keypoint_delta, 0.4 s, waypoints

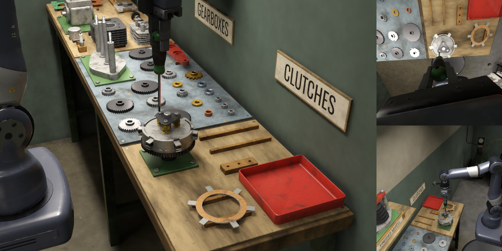R -64 406 1057, -2 100 0, 58 1 -82, 31. Base. Camera 715, 0 51 86, 100 0 0

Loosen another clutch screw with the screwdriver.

R499504502490500455514500540 B500500500
